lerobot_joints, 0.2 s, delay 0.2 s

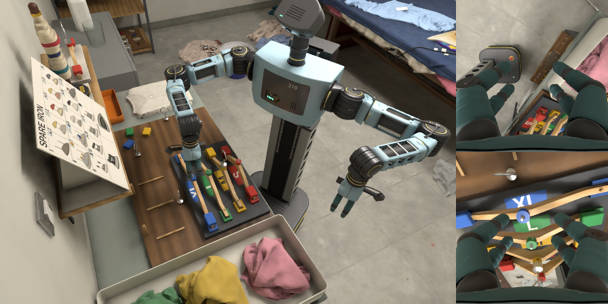R joints 81 39 -79 95 -97 95 6, 502 -152 173, 1 1 -100, -66 -75 -1, 59, tips 18 -38 131, 19 37 131, -19 37 131, -19 -37 131. L joints 103 93 -93 123 -85 99 31, 359 381 229, 0 0 -100, 100 0 0, 54, tips 18 35 131, 19 -35 131, -19 -34 131, -19 35 131. Torso joints 729. Base. Camera 1030 374 1091, -55 -38 -75, -58 81 2
{"right_j1.pos": 81.1, "right_j2.pos": 38.9, "right_j3.pos": -79.1, "right_j4.pos": 94.6, "right_j5.pos": -96.9, "right_j6.pos": 95.0, "right_j7.pos": 6.1, "right_grip.pos": 53, "right_thumb_x.pos": 18.1, "right_thumb_y.pos": -37.8, "right_thumb_z.pos": 131.4, "right_index_x.pos": 18.6, "right_index_y.pos": 37.4, "right_index_z.pos": 131.0, "right_middle_x.pos": -18.6, "right_middle_y.pos": 37.0, "right_middle_z.pos": 130.8, "right_ring_x.pos": -18.6, "right_ring_y.pos": -37.0, "right_ring_z.pos": 130.9, "left_j1.pos": 103.3, "left_j2.pos": 92.5, "left_j3.pos": -92.7, "left_j4.pos": 123.4, "left_j5.pos": -84.5, "left_j6.pos": 99.2, "left_j7.pos": 31.1, "left_grip.pos": 48, "left_thumb_x.pos": 18.4, "left_thumb_y.pos": 35.3, "left_thumb_z.pos": 131.1, "left_index_x.pos": 18.6, "left_index_y.pos": -35.0, "left_index_z.pos": 130.8, "left_middle_x.pos": -18.6, "left_middle_y.pos": -34.4, "left_middle_z.pos": 130.8, "left_ring_x.pos": -18.6, "left_ring_y.pos": 35.0, "left_ring_z.pos": 131.0, "t1.pos": 729.0, "forward.pos": 0.0, "left.pos": 0.0, "turn_left.pos": 0.0}

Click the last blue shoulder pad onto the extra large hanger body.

{"right_j1.pos": 79.5, "right_j2.pos": 56.4, "right_j3.pos": -78.0, "right_j4.pos": 98.0, "right_j5.pos": -96.5, "right_j6.pos": 93.3, "right_j7.pos": -23.2, "right_grip.pos": 53, "right_thumb_x.pos": 18.1, "right_thumb_y.pos": -37.7, "right_thumb_z.pos": 131.4, "right_index_x.pos": 18.6, "right_index_y.pos": 38.0, "right_index_z.pos": 130.6, "right_middle_x.pos": -18.6, "right_middle_y.pos": 37.4, "right_middle_z.pos": 130.9, "right_ring_x.pos": -18.6, "right_ring_y.pos": -36.9, "right_ring_z.pos": 130.5, "left_j1.pos": 103.3, "left_j2.pos": 92.5, "left_j3.pos": -92.7, "left_j4.pos": 123.4, "left_j5.pos": -84.6, "left_j6.pos": 99.2, "left_j7.pos": 31.1, "left_grip.pos": 49, "left_thumb_x.pos": 18.4, "left_thumb_y.pos": 35.3, "left_thumb_z.pos": 131.2, "left_index_x.pos": 18.6, "left_index_y.pos": -35.7, "left_index_z.pos": 130.9, "left_middle_x.pos": -18.6, "left_middle_y.pos": -34.7, "left_middle_z.pos": 130.8, "left_ring_x.pos": -18.6, "left_ring_y.pos": 34.8, "left_ring_z.pos": 130.4, "t1.pos": 728.9, "forward.pos": 0.0, "left.pos": 0.0, "turn_left.pos": 0.0}
